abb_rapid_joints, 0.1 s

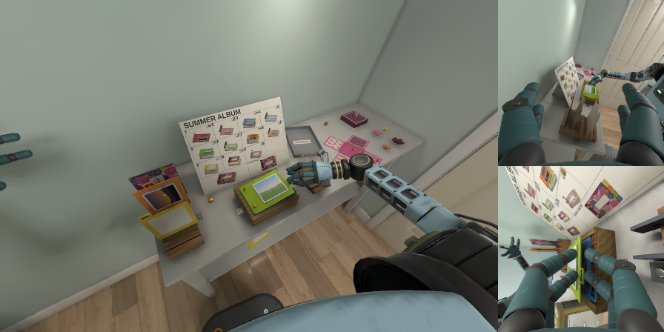R joints -13 57 1 89 133 -63 72, 449 -308 80, 41 86 -32, 7 -38 -92, 9, tips 19 -13 131, 19 12 131, -19 12 131, -19 -12 131. L joints 28 46 15 89 -58 96 -128, 473 302 364, 22 -97 -15, -93 -25 26, 112, tips 19 66 131, 19 -66 131, -19 -66 131, -19 66 131. Torso joints 693. Base. Head -20 49. Camera 126 -27 591, 62 -23 -75, -34 -94 0
T_ROB_R: MoveAbsJ [-12.8,57.2,1.1,89.3,132.8,-63.3,72.0], vmax, fine, tool0;
T_ROB_R: g_MoveTo 8.7;
T_ROB_R: Set_thumb [18.6,-12.6,131.4];
T_ROB_R: Set_index [18.6,12.4,131.4];
T_ROB_R: Set_middle [-18.6,12.1,130.8];
T_ROB_R: Set_ring [-18.6,-11.9,131.1];
T_ROB_L: MoveAbsJ [27.6,45.9,15.1,89.5,-57.6,96.0,-127.9], vmax, fine, tool0;
T_ROB_L: g_MoveTo 111.7;
T_ROB_L: Set_thumb [18.6,66.1,131.0];
T_ROB_L: Set_index [18.6,-66.1,131.0];
T_ROB_L: Set_middle [-18.6,-66.1,131.0];
T_ROB_L: Set_ring [-18.6,66.2,131.0];
Set_torso [693.0];
Set_base [0.0,0.0,0.0];
Set_head [-20.1,48.7];

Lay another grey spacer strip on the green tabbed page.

T_ROB_R: MoveAbsJ [-16.0,61.3,3.0,93.7,128.6,-58.7,73.1], vmax, fine, tool0;
T_ROB_R: g_MoveTo 9.0;
T_ROB_R: Set_thumb [18.6,-12.5,131.4];
T_ROB_R: Set_index [18.6,12.2,131.4];
T_ROB_R: Set_middle [-18.6,12.3,130.9];
T_ROB_R: Set_ring [-18.6,-11.5,131.3];
